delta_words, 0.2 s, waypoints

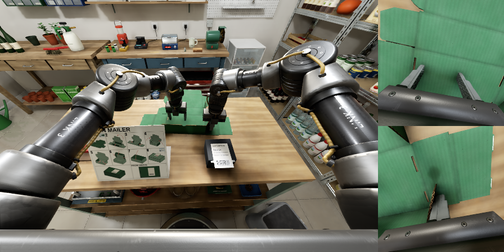R 124 533 458, -2 100 0, 100 2 -6, 0. L -68 544 547, 1 99 14, 100 0 -6, 79. Base. Head 0 49. Camera 1420, 0 75 66, 100 0 0

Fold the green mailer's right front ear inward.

R left 62 down 1 away 10 tipaway 1 tipleft 11 L down 12 away 1 tipaway 0 B500500500 E500500
